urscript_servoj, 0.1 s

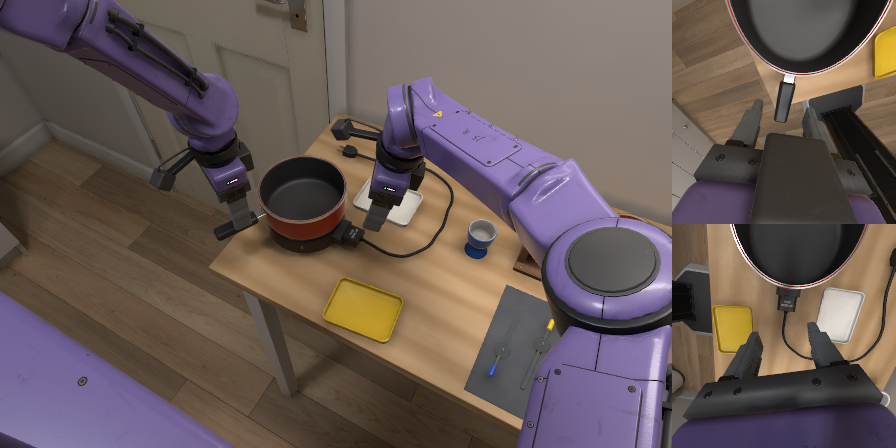R joints 99 2 66 61 98 78 -80, 561 62 134, -4 21 -98, 95 32 3, 64. L joints 148 3 -2 117 7 -37 -21, 446 268 135, -1 0 -100, -48 -88 0, 58. Torso joints 727. Camera 108 -144 741, 51 32 -80, 50 -87 -3
servoj([1.7343, 0.0378, 1.1521, 1.0710, 1.7125, 1.3623, -1.3933]) # right
rq_move(81) # right
servoj([2.5883, 0.0466, -0.0394, 2.0349, 0.1258, -0.6484, -0.3592]) # left
rq_move(98) # left
set_torso([0.727])

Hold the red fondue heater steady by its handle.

servoj([1.6523, 0.0025, 1.1473, 1.0387, 1.6970, 1.2483, -1.1327]) # right
